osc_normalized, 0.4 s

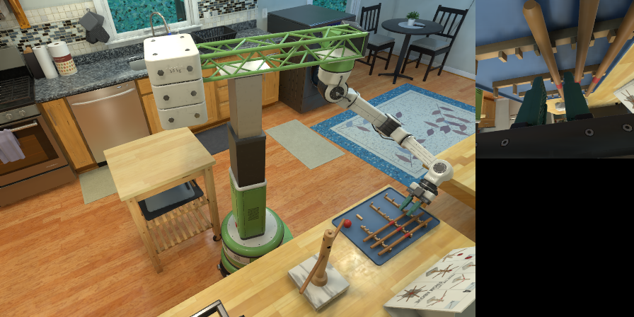R 497 -458 53, -65 -17 -74, 26 -97 0, 26. Base. Camera -385 -1072 1053, 18 76 -63, 96 -26 -5

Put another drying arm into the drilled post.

[0.003, 0.001, -0.144, 0.000, 0.000, 0.000, 0.46, 0.000, 0.000, 0.000]
